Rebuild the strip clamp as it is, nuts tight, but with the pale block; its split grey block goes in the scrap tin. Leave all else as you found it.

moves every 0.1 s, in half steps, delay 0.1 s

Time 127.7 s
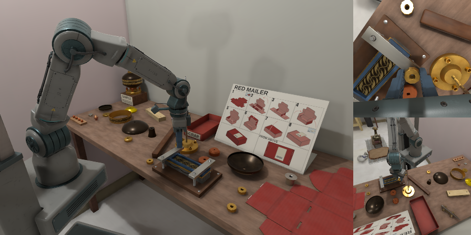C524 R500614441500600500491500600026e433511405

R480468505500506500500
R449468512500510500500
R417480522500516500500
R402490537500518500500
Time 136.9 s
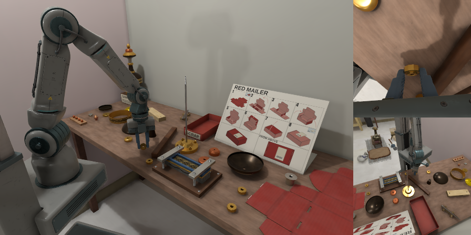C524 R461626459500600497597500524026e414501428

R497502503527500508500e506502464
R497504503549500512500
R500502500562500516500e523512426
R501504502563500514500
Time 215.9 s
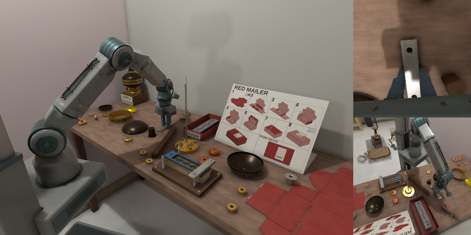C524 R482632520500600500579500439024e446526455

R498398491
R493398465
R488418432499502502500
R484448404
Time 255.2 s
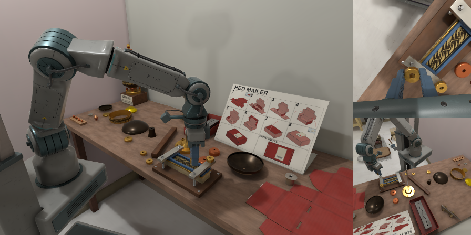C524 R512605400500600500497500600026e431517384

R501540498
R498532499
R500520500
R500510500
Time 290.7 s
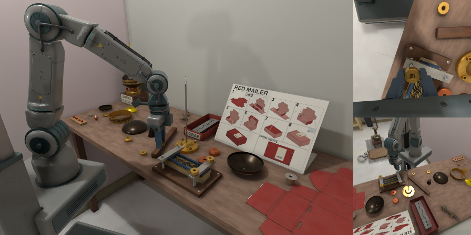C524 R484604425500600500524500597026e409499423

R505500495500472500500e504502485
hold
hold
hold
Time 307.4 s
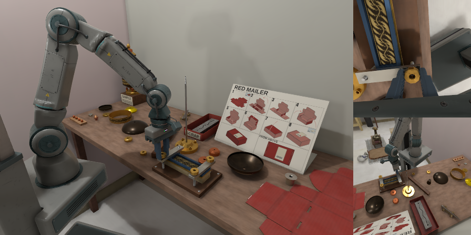C524 R485616424501600501424501435026e416503436

R498500499498616501500
R498500499498616501500
R499500502498616501500
R499500502497616503500
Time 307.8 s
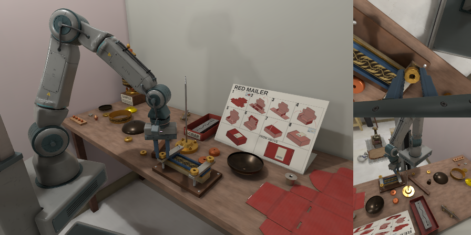C524 R485616424501600501400501510026e416503440

R499500502499614504500
R500500500499614502500
R500500500499614502500
R500500500499616502500e506514539
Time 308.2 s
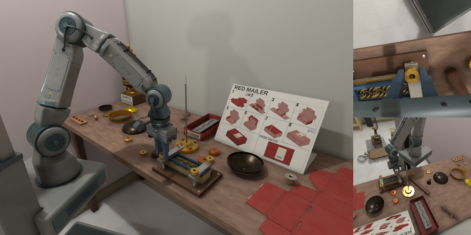C524 R485616424501600500438500578026e417505447

R500500500499612502500
R500500500499606502500
R500498500499584502500
R500498500499552502500e507516533
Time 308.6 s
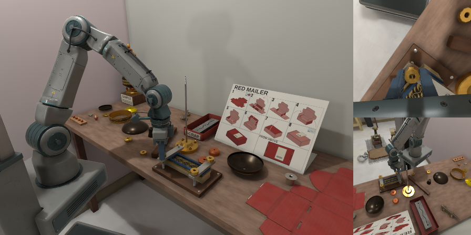C524 R485616424501600500508500600026e418509455

R500498500499524502511
hold
hold
hold
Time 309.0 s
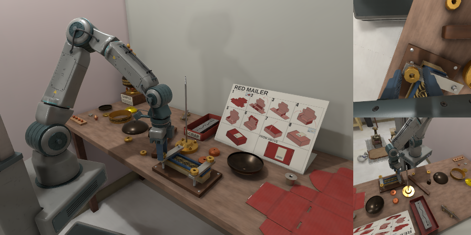C524 R485615424500600500524500597037e419511459

R500502500500476500500
R498502499500434500500
R498500499500400500500
R500498500502386501500
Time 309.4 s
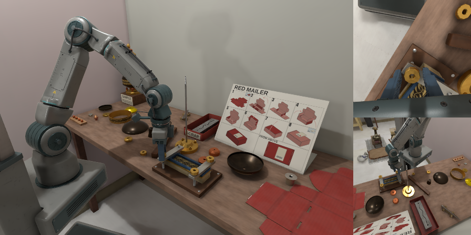C524 R485616424500600500496500600037e419509457

R502500501502384501500
R500500500502384501500
R498500499500384500500
R500498500501386498500
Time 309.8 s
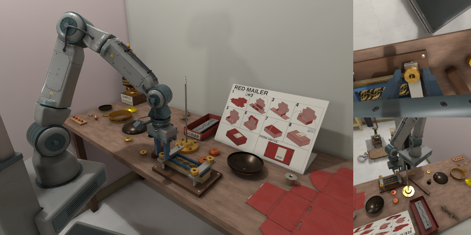C524 R485616424500600500432500573037e418506448

R500500500502386501500
R500500500502386501500
R500500500502386501500
R500500500502386501500
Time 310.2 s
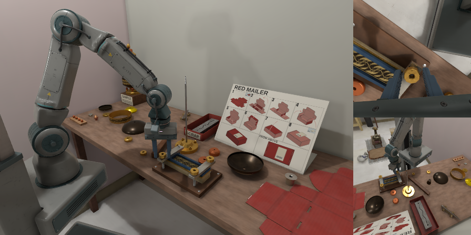C524 R485616424500600500400500493037e417504441

R500500500500384500500
R500500500500384500500
R499500502502384501500
R500500500502386501500
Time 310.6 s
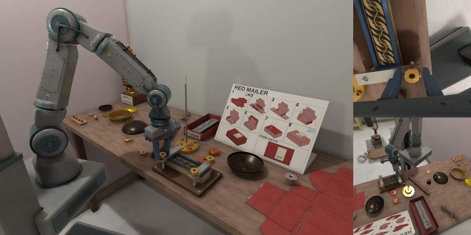C524 R485616424500600500429500430037e416503436

R500500500502386501500
R500498500500386500500
R500500500500384500500
R500500500502384501500
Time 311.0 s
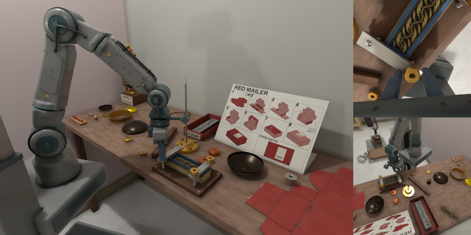C524 R485616424500600500510500400037e416502432

R500500500502386501500
R500500500502386501500
R499500502501408498500
R500500500500450500500
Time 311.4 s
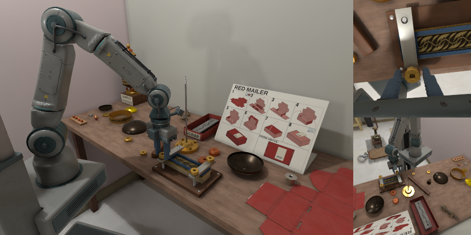C524 R485616424500600500572500430037e416502429

hold
R500500500500500500500
hold
hold
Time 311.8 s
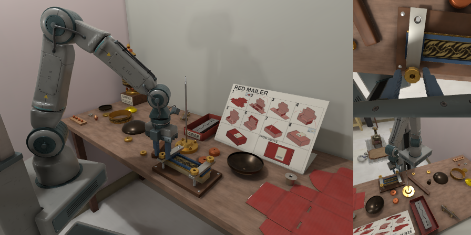C524 R485616424500600500585500448037e416502429

R500500500500500500462
hold
hold
hold
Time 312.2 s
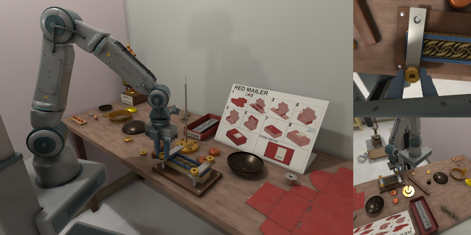C524 R485616424500600500585500447027e416502429

R499500502500508500500
R499500502500544500500
R499500502500584500500
R500500500500608500500
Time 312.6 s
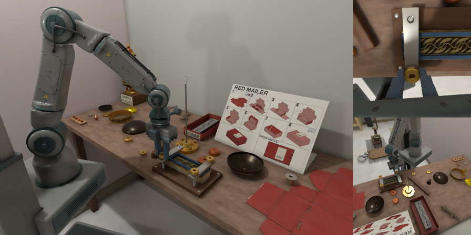C524 R485616424500600500574500432026e416502429

R500500500500612500500
R500500500500614500500
R500500500499614502500
R500500500498614501500
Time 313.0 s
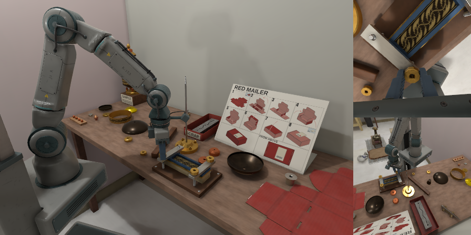C524 R485616424500600500505500400026e416502432

R500500500498612501500
R500500500498612501500
R500500500498612501500
R498500499498614501500
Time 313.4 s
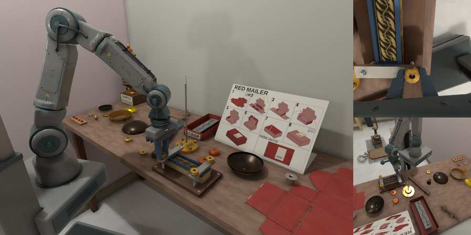C524 R485616424501600501433501426026e416503435

R498500499498614501500
R498500499499614502500
R498500499499612502500
R498500499499612502500
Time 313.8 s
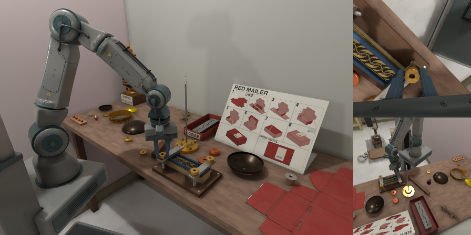C524 R485616424501600501400501495026e416503440

R498500499499612504500
R498500499499614504500
R500500500499614502500
R500500500499614502500
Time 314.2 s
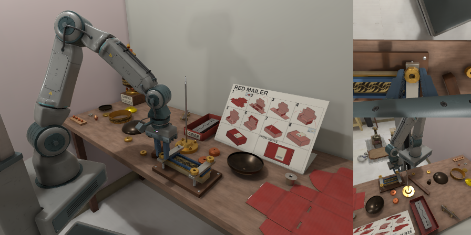C524 R485616424501600500426501567026e417505446

R500500500499606502500
R500498500499568502500
R500498500499528502500
hold
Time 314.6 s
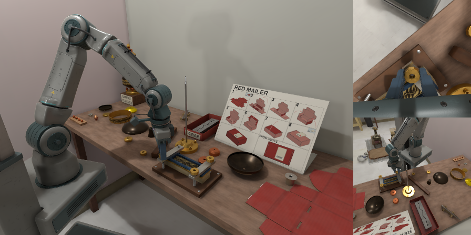C524 R485616424501600500476500597026e418508454

hold
R500498500499500502513
hold
R498496499
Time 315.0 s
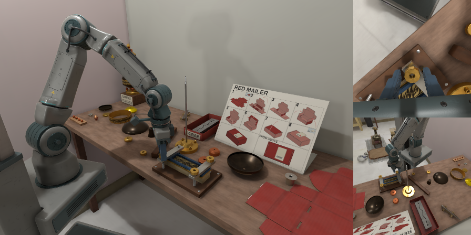C524 R485616424501600500478500597039e418508454

R498482499499496502500
R498466501500488500500
R490460514500452500500
R480466528500414500503
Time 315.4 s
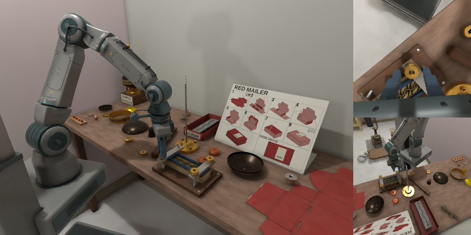C524 R485611425500600500472500596039e416507453

R470478539502392501500
R467490543502388501500
R466498546500388500500
R466500546500388500500
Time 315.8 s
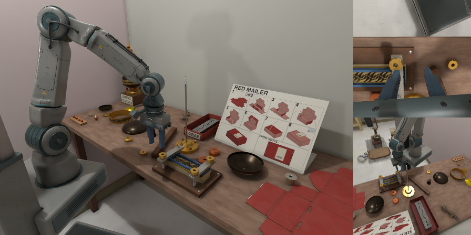C524 R479607432500600500414500552042e406501443

R464500548499386502500
R464500546501386502500
R466502546502388501500
R467506545502388501500
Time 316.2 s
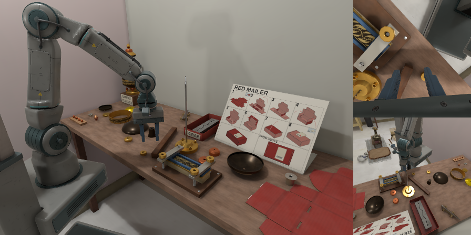C524 R471608442500600500403500475042e400498435

R467512545500388500500
R467518545499388502500
R470528539499388502500
R474538532501388502500
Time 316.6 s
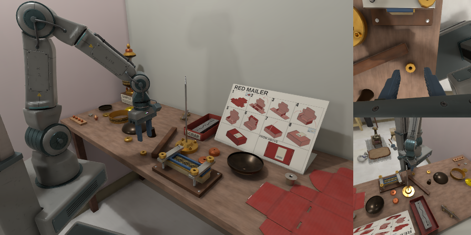C524 R465610450500600500440500420042e397498432

R483546522502390501500
R490550514502400501500
R495548505502436501500
R498538501500474500500
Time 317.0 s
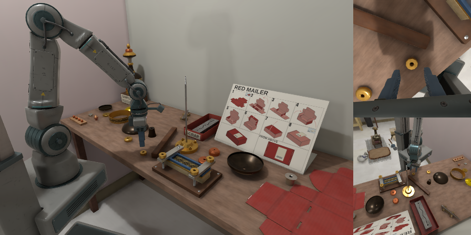C524 R461620455500600500518500402042e400499437

R500522500
R500508500
hold
hold
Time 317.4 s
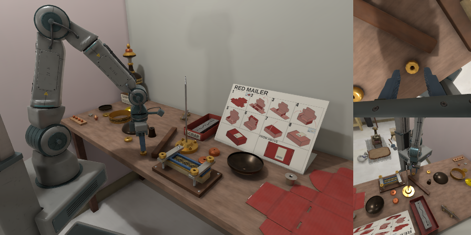C524 R461624455500600500523500403042e403500441

hold
R500512500
R500524500
R500534500
R500534500
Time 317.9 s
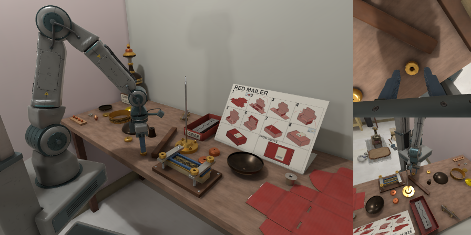C524 R461625455500600500523500403042e405501442

R500526500
R499518502
R498510499
hold
